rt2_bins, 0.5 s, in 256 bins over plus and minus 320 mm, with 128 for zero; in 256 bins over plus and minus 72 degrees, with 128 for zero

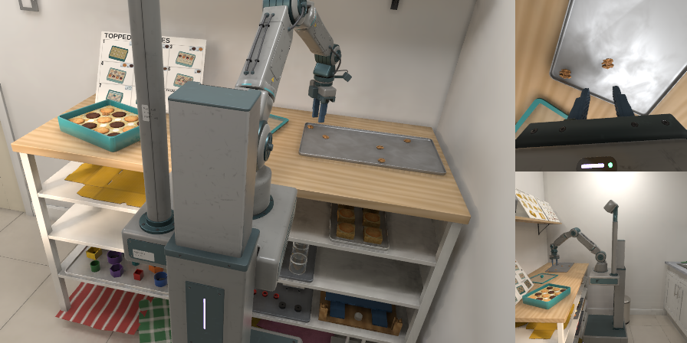R 629 -138 85, 0 0 -100, -84 -55 0, 37. Base. Camera -745 -189 630, 85 16 -50, 22 -97 6

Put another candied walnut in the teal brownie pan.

0 130 116 109 128 129 117 169 128 128 128
